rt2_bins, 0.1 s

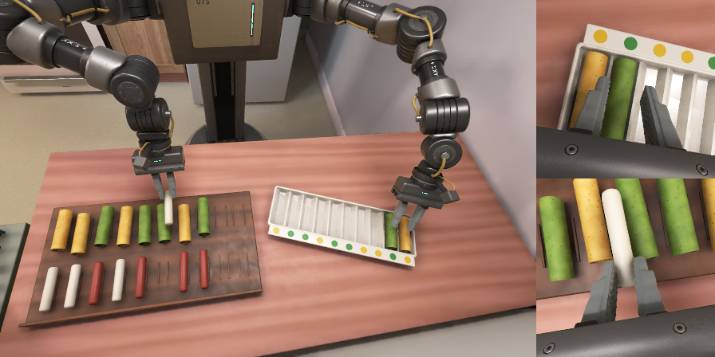R 589 -220 72, 50 -1 -87, -2 -100 0, 18. L 782 370 85, 53 -23 -82, -40 -92 0, 32. Base. Camera 932 -93 725, -46 19 -87, 21 97 10

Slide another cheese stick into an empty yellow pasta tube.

0 123 130 128 128 128 128 221 126 123 129 128 128 123 160 128 128 128
